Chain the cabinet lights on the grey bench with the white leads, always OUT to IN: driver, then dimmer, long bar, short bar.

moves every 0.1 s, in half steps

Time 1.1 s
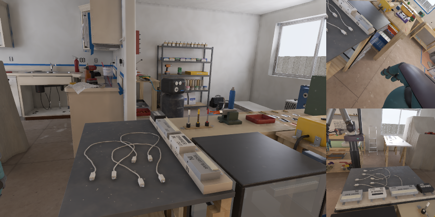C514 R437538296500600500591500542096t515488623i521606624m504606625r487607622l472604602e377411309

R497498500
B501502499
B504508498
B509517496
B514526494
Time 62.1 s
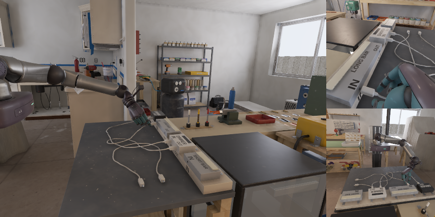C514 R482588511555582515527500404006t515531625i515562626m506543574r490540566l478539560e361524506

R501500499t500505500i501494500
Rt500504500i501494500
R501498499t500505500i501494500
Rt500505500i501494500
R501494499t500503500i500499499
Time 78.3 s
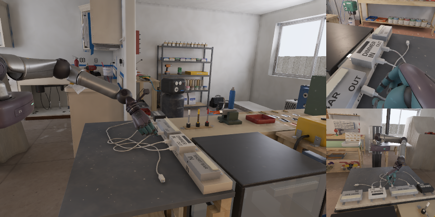C514 R492588475556582516527500404004t515533624i516560626m506543575r490540566l479539560e371517505

R501496499t500503500i501495500
Rt500503500i500494500
Rt500503501i501494500
R501496499t500504500i501493499
R503494497t500505500i500498499
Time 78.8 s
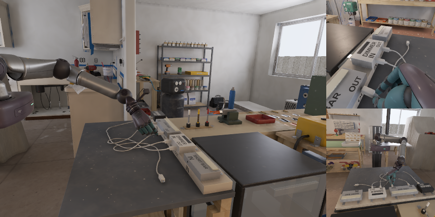C514 R492587475556582516527500404000t515536625i516555627m506543575r490540566l479539560e371517505

R506490495t501505499i501493498
R507490496t502513496i503485495m500500498r500500498l500501498
R510492499t503521492i504478491m501500497r500500497l501500497
R513494502t503523491i504476489m501500497r500500497l501501497
R517496507m500500497r500500497l501501497
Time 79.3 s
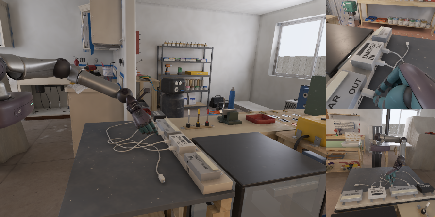C514 R493586475555582515527500404000t514537625i517553626m506543572r490540564l479539557e372516505

R518496508m500500497r500500497
R521498511m500500497r500500497l500500498
R519498512m500500497r500500497l500500498
hold
Rm500500497r500501497l500501498
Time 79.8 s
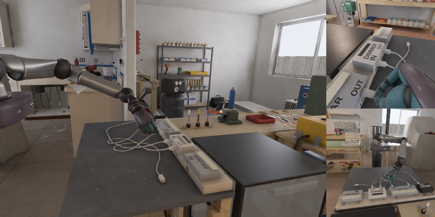C514 R494586475555582515526500404000t512538624i516554626m506543568r490540559l479540554e374517504

hold
Rm500500497l500501498
hold
Rm500501498r500501499l500501499
R505498503
R499498499
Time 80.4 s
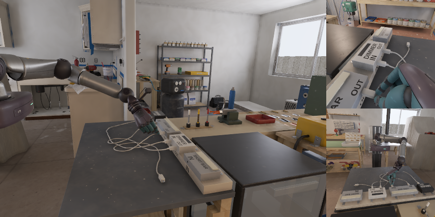C514 R494586475555582515526500404000t512538624i516554626m506544563r490542556l478542551e374517504

R493498495
R492498494
hold
hold
hold
Ri504477490m500501500r499501500
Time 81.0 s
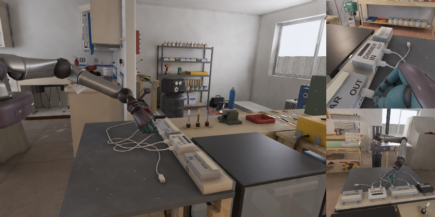C514 R494586475556581516527500404000t514538625i517553626m506544563r490542556l478542551e373516505

Rt503513495i502486494m500500502r500500501l500499501
R493496495t502496499i500505499m500499507r500499506l501498505
Rt501485500i498518500m500499507l501497506
Rt500484500i498520500m500500506l501498506
Ri498515500m500501504r500498504
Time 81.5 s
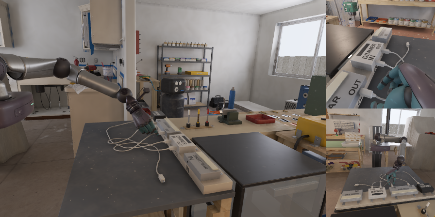C514 R493586474556581516527500404019t515523625i515570626m506544571r490541562l479539558e372516505

R500500497t500495500m500500502
Rt500499500i500501500m500500502r500500502l500500501
Rr500501501l500500501
Rm500500502r500501501
R499496496
R496482490500502500500
R496466477500508500500
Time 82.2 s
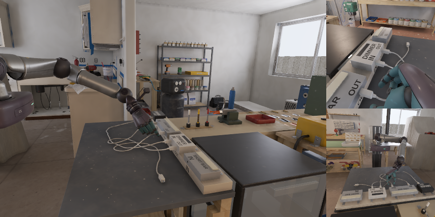C514 R493586474556581516527500404023t515521625i515573626m507544574r490540566l479539559e372515505

R496452450500522500500
R499448423500538500500
R505454394500558500500
R510464376500572500500
R515476363500580500500
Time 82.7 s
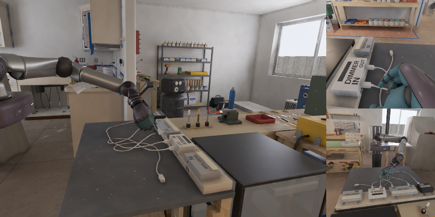C514 R493576458558582499499500400023t515521625i515573626m507544575r490540566l479539559e377515503

R517484359500584500500
R520492357500586500500
R521500355500586500500
R524508356501586499500
R523514357501584499500
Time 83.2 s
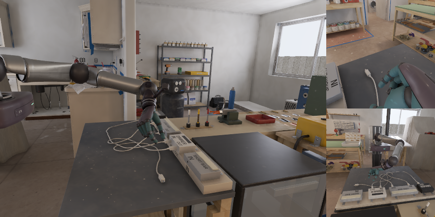C514 R498575428547581466442500419023t515521625i515573626m507544575r490540566l479539559e403520490

R525524363501582499500
R523532372501578501500
R519542398501566501500
R513546427501552501500
R507534459501532499500
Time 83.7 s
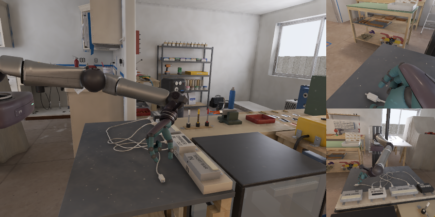C514 R501581404526582448410500456023t515521625i515573626m507544575r490540566l479539559e428525458

hold
hold
hold
hold
hold
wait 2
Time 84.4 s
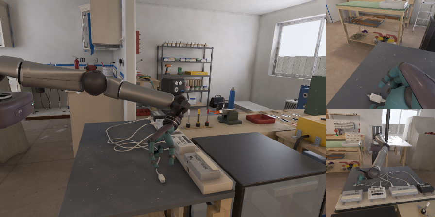C514 R502585401521582446406501465023t515521625i515573626m507544575r490540566l479539559e431526452

R497498500
hold
hold
R497500500
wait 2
R489524494499500501500t500506500i500494500
R482546489500502503500
R481556488t500505500i500494500
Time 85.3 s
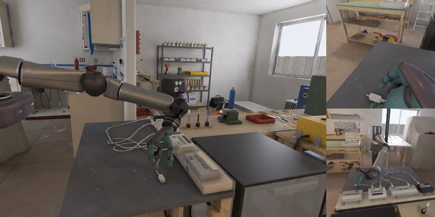C514 R501588401520582446406500465017t515525625i515569626m507544575r490540566l479539559e431528452

R488548492t500505500i500494500
R495530497t500505500i500494500
R496518498t500505500i500493500
Rt500505500i501493500
R499502499t500505500i501493500
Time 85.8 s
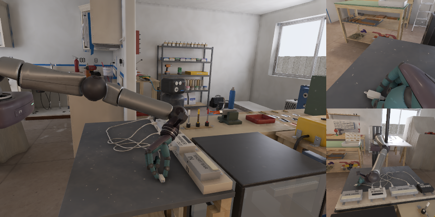C514 R499595400519582446406500466006t515531625i515560626m507544575r490540566l479539559e431531450

R499500499t500501500
Rt500507498i501492497m500500499
Rt501514495i502485494m500500497r500500497l501501498
Rt502520493i504481492
Ri503482492m500500497r500500497l501500497
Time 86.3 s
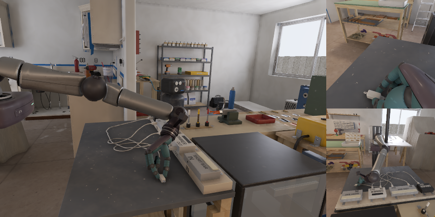C514 R500595400519582446406500466002t515534624i517557626m507544572r490541563l479540558e431531450

Ri502481492m500500497r500500497l500500498
Rm500500497l500500498
Rm500500497r500500497l500500498
hold
Rm500500497r500501497l500501498
R497494500500496500500
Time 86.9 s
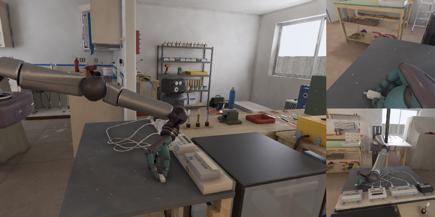C514 R499595400519582446406500466002t515534624i516557626m507544568r491540559l479539554e431531450

R497484500500492500500m500500497r499501498l500501498
R499472501500482500500
R500464500499468499500t502519493m500501497r499501499l500501498
R503462503499452499500
R504464504499436499500
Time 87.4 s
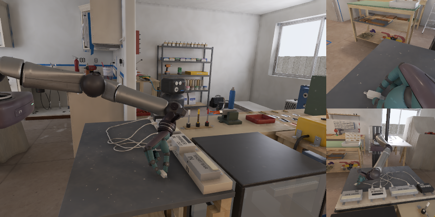C514 R500590400528582450412500452002t515534624i516557626m507545563r490542557l478541551e426529462

R508468506499426501500r500501499
R511472506499420501500
R517478507499418501500
R519484507499418499500
R524490506499418499500
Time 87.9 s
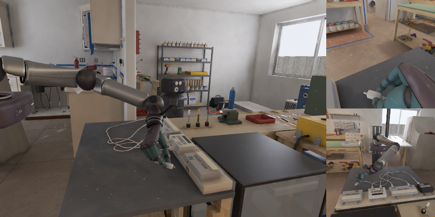C514 R504585402548582469446499416002t515534624i516557626m507545563r490543556l478542551e413525480

R527496506499418499500
R525502504500420500500
R524506503500426500500
R521506500500436500500
R518504500499450499500
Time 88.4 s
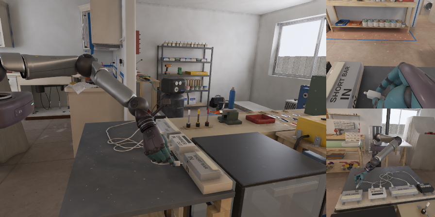C514 R509586405557582499499500400002t515534624i516557626m507545563r490543556l478542551e413508481

R514500501499466499500
hold
R501498501501492499500
hold
hold
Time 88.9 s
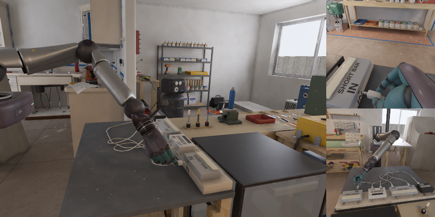C514 R512586406557582510519499402002t515534624i516557626m507545563r490543556l478542551e418495473

hold
R506500498500494503500
R511500498500490506500
R516498500
R515498502
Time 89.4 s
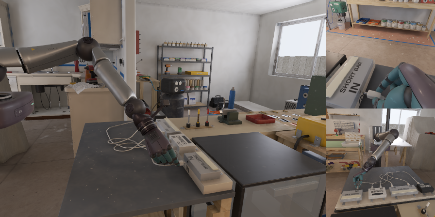C514 R513586406554583512522500403002t515534624i516557626m507545563r490543556l478542551e420493470

R513498502
R510498502
R508498503
R508500506
R510500505
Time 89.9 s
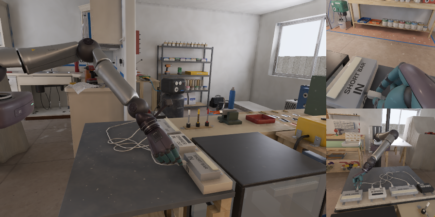C514 R515586407554583512523500403002t514534624i516557626m507545563r490543556l478542551e420495470

R511500506t504519493
R514498506
R515498511
R516500512
R513500512t506518494
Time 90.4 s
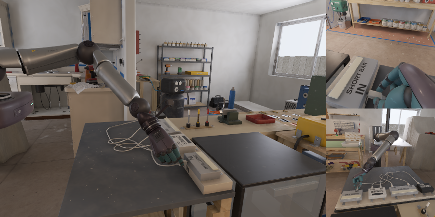C514 R516586407554584512522500403002t513535624i516558626m507545563r490543556l478542551e420497471

hold
R512498508
hold
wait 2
R511498509t509525490i506472487
Rt509528487i506469484
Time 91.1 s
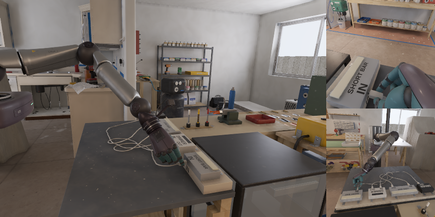C514 R517586408554584512522500402001t513535624i516558626m507545563r490543556l478542551e420498472

R511496512t509529487
R512496513
R513496515
hold
R516498515
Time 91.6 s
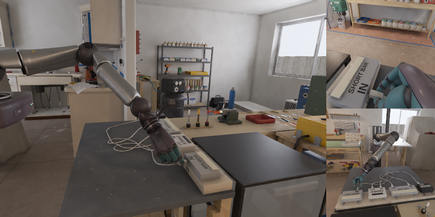C514 R517586408553584512522500402001t513536623i516558626m507545563r490543556l478542551e420499472

hold
Rt505528488i506468484
hold
R511498512
hold
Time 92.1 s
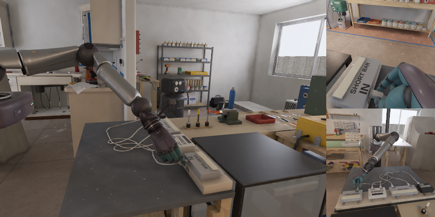C514 R518586408554584512522500402000t512537623i516559626m507545563r490543556l478542551e419499473

hold
R504500504
R499500499
R496500496
R493500495
R493500495
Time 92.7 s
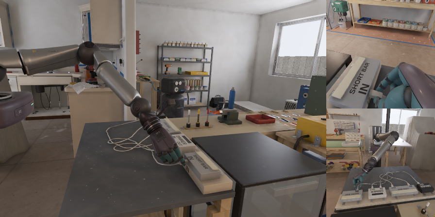C514 R517586408554583512523500403001t514536623i516559626m507545563r490543556l478542551e420498471

hold
hold
hold
R496498498t502515495i502483494
Rt499500500i499500500
R495498497t500498500i500502500
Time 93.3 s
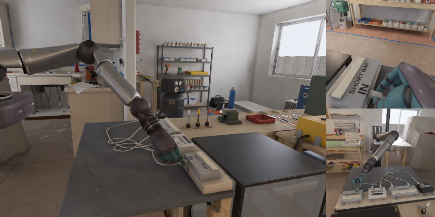C514 R517586408554583513523500403003t514535624i516559626m507545563r490543556l478542551e420497471

Rt500496500i500504500
Rt500490500i500510499m500500502r500499502l500499501
Rt501478500i500522499m500497504r500497503l501497503
Rt501483500i500517499m500499505r500498506l501498505
Rm500500506r500499504
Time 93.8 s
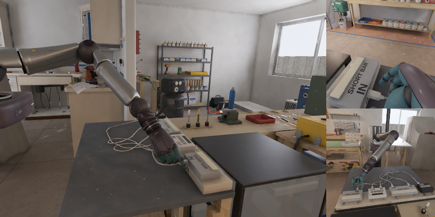C514 R517586407554583513523500403032t515514624i516580625m507544567r490540561l479539555e420496471

Ri499502500m500500506r500500503l500500502
Ri499500500m499500506r500500502l500500502
Rr500500502
Rm500500502r500500502l501500502
R496488498r500500502l501500502
R492470497r500500502
